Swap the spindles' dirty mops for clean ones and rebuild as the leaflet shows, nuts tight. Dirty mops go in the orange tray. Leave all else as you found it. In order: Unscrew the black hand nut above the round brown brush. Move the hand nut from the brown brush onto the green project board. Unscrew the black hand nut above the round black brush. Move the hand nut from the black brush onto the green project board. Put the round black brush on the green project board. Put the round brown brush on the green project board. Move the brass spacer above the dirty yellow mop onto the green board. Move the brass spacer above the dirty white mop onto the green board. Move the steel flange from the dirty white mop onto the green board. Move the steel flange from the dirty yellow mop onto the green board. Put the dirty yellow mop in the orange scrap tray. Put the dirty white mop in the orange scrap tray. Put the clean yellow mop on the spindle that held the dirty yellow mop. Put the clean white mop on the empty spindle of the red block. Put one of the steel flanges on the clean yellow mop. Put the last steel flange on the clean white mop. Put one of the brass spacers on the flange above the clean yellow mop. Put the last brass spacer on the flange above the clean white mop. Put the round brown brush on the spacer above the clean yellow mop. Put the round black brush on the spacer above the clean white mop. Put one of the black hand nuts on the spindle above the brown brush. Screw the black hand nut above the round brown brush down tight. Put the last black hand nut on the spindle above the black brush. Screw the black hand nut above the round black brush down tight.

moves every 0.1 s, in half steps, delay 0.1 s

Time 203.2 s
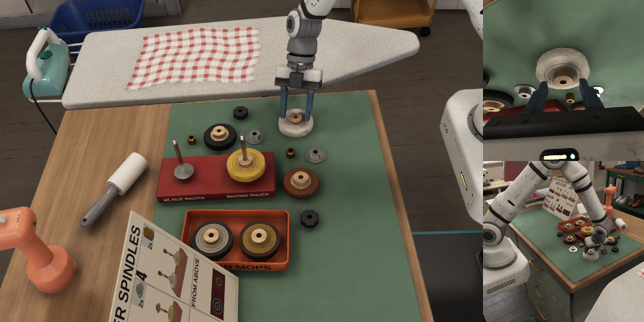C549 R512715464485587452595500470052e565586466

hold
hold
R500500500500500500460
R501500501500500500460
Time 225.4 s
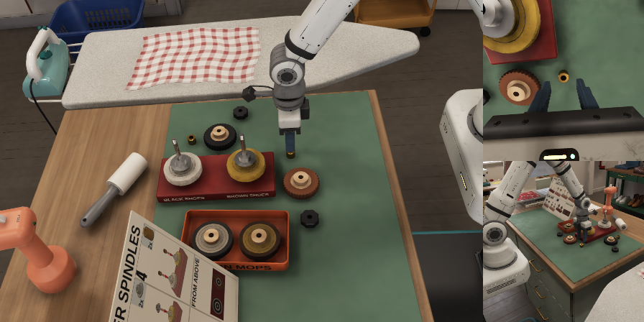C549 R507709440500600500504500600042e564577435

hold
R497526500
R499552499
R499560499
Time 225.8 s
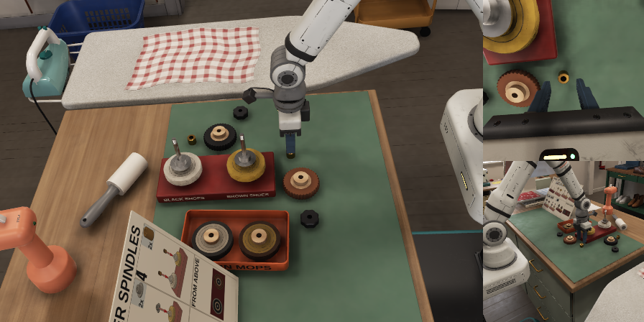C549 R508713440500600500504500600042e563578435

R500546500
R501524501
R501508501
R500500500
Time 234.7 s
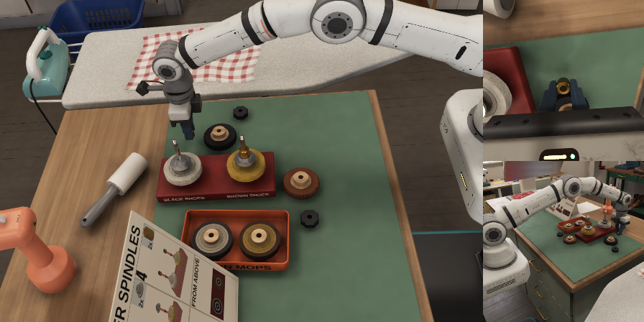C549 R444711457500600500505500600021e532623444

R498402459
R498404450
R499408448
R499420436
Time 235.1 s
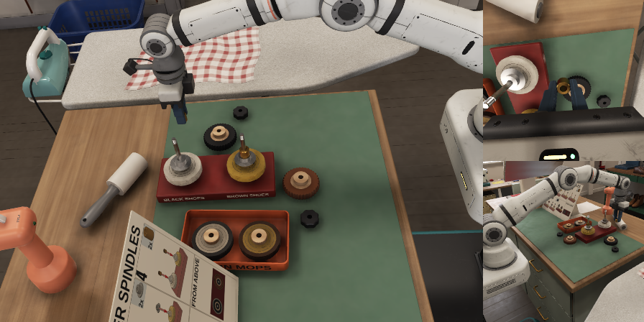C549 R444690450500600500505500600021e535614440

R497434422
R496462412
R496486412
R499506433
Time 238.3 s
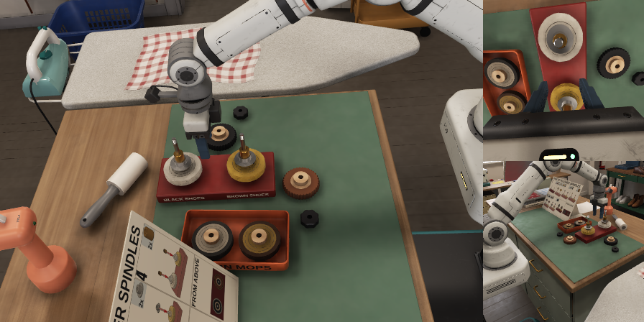C549 R463690424499600500504500600052e546595427

R611512492
R610520487
R606528483
R603534480
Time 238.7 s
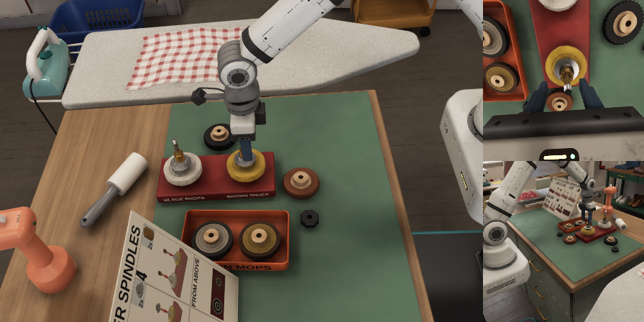C549 R486694422500600500504500600052e560581426

R602538479
R597540480
R579536483
R556532487
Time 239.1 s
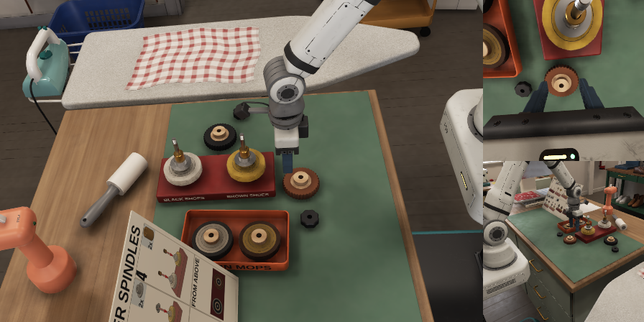C549 R507702418500600501504499600052e568574424

R527534494
R509536498
R500524500
R500510500
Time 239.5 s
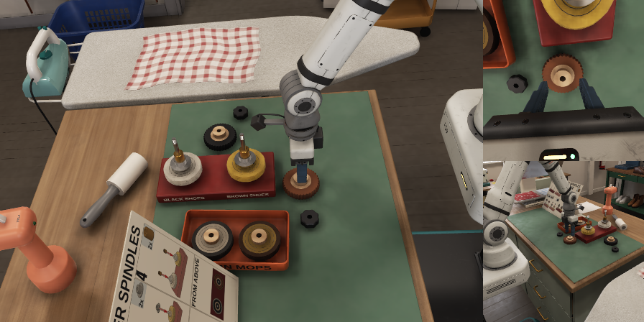C549 R512709417501600501504499600052e567575423

hold
hold
R499514499
R499526499499500501500
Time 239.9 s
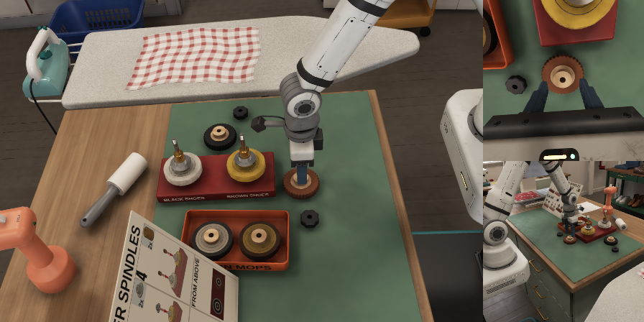C549 R512709417500600500504500600052e567576423

R500532497
R500526500
R501514499
hold
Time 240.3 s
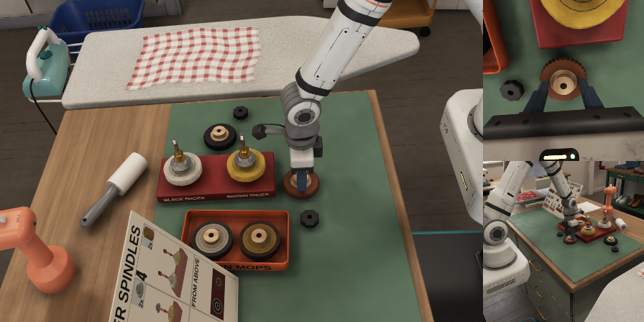C549 R512715416500600500504500600052e563579422

R500500500
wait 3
R500500500500500500460
R500500500500500500460
R500500500500500500460
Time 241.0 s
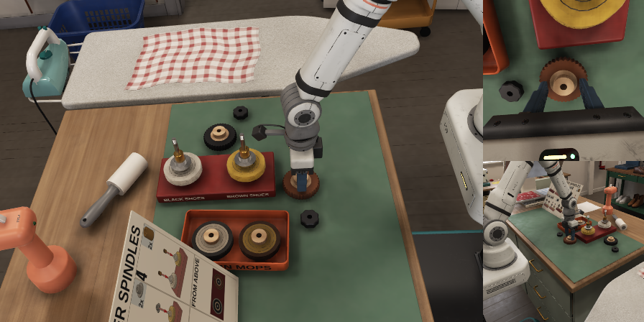C549 R512715416500600500504500600052e562579422

R501498499500500500460
R501498499500500500461
R500500500
hold
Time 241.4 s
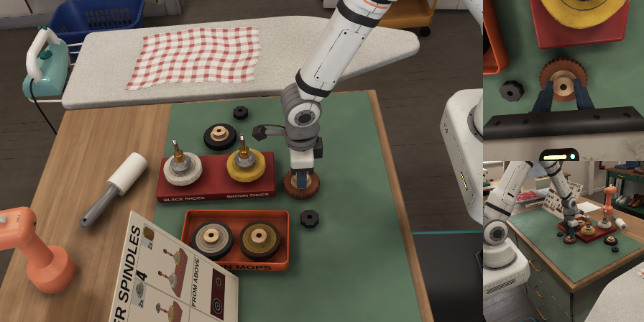C549 R512715416500600500504500600033e562579422

hold
R500484500
R500460500
R500430500
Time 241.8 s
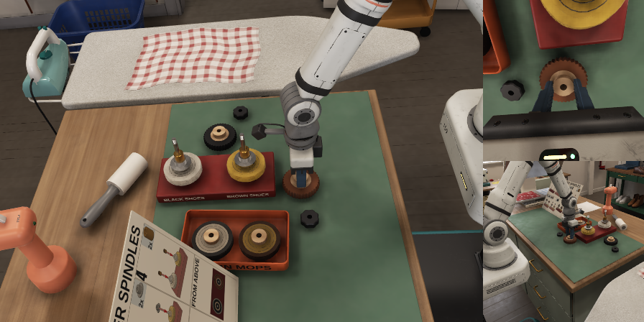C549 R512713416500600500504500600033e563578422

R497404503
R491390502
R486388505
R477392507
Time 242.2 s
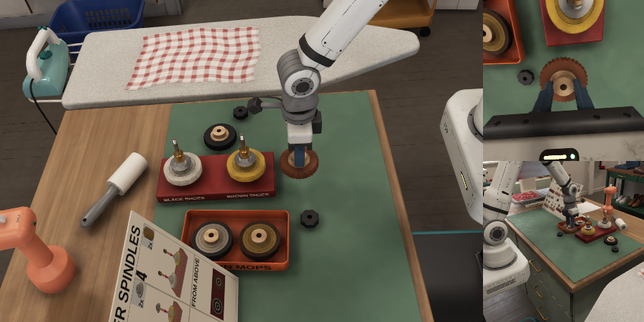C549 R510694417500600500504500600033e575570424

R467396508
R448414514
R424444520
R404476525
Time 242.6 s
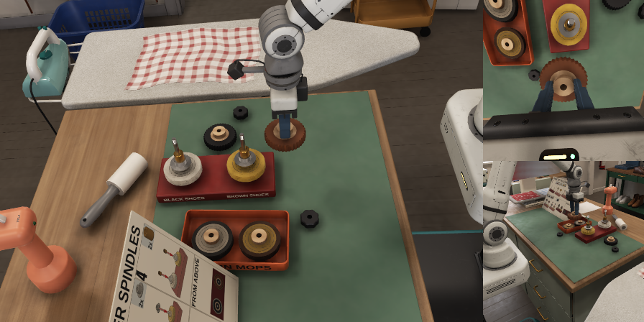C549 R502674419500600500504500600033e582566425

R397494526
R414504521
R445510514501502501500
R474510507
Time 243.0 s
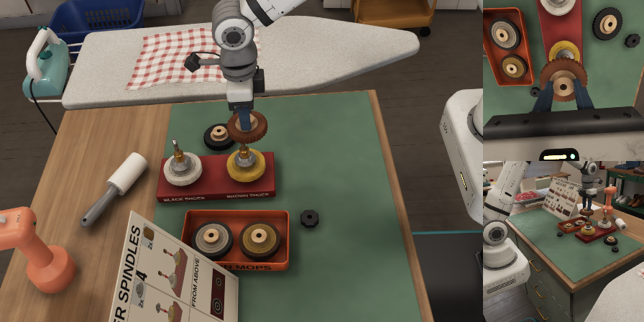C549 R483673424501600499504500600033e568574427

R490506504
hold
hold
hold
R501498499
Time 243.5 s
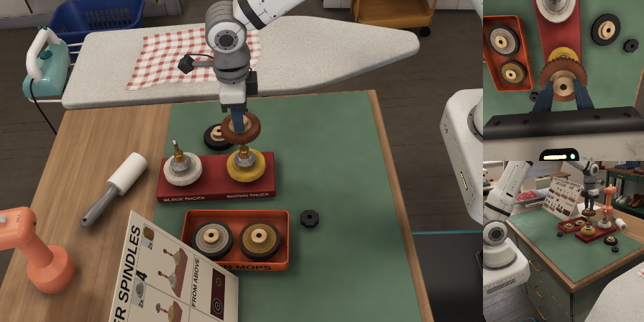C549 R481674424500600500505500600033e565577427

hold
hold
R501500499
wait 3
R501512501
R500528503
R499550501
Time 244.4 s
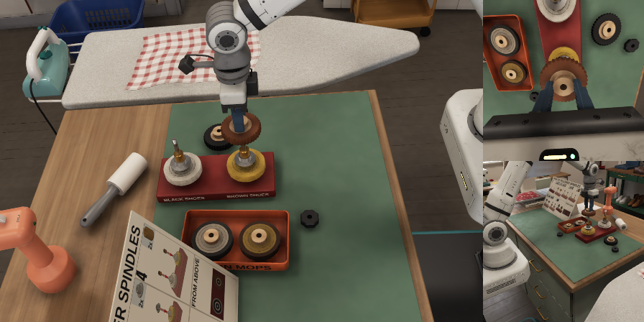C549 R481675424500600500505500600033e565577427

R500564500500498500500
R501560499
R500542500
R500520500
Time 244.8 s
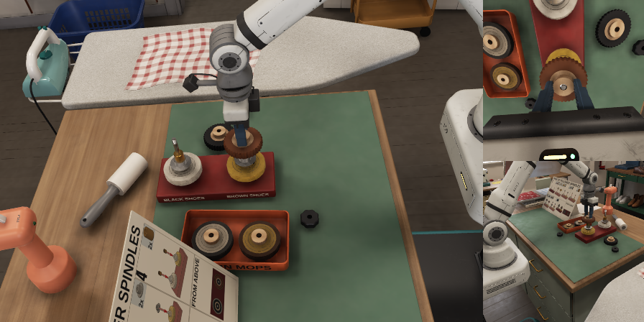C549 R481687424500600500504500600033e561580427

hold
hold
R501504501500500500519
R501500501
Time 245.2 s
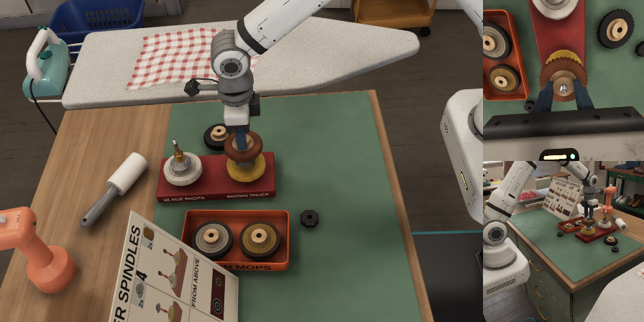C549 R481688424500600500504500600033e560581427

hold
R500494500
R501470499
R500444500
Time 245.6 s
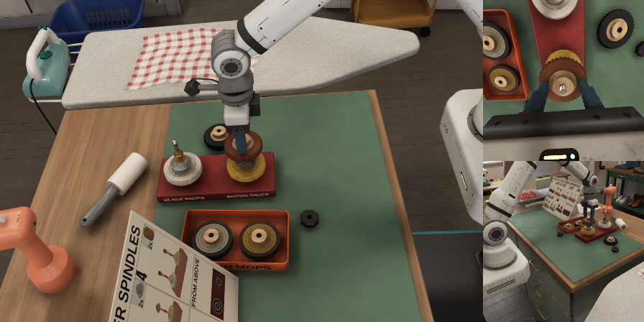C549 R481688424500600500504500600052e560581427

R497440508
R490454519
R476496545
R464532570
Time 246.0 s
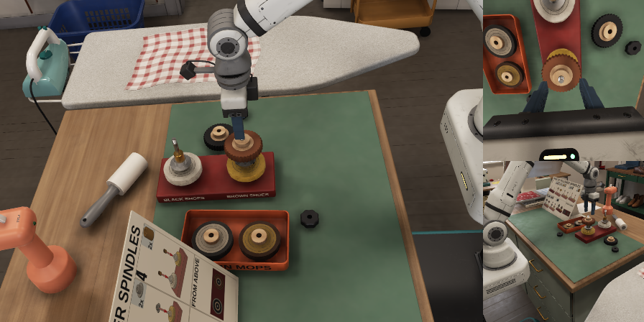C549 R480678426499600500504500600052e563578428

R456558585
R453560591
R453560591501500499500
R456562588
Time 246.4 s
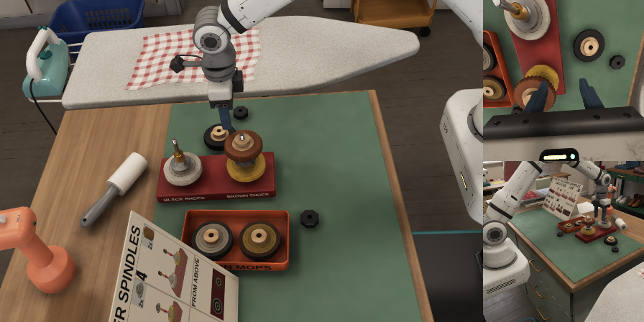C549 R471687442500600500504500600052e554586435

R464574570
R475582550
R487572525
R497554508
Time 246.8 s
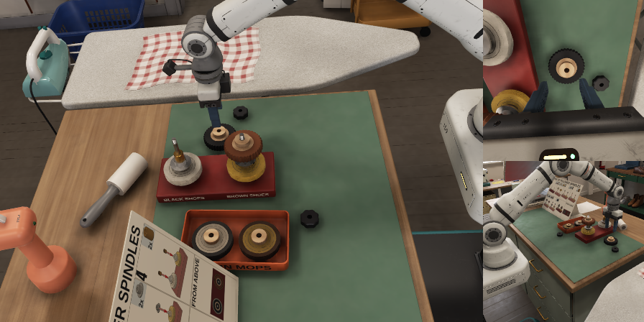C549 R464702458501600500504500600052e544600444

R500528500
R501510499
hold
hold
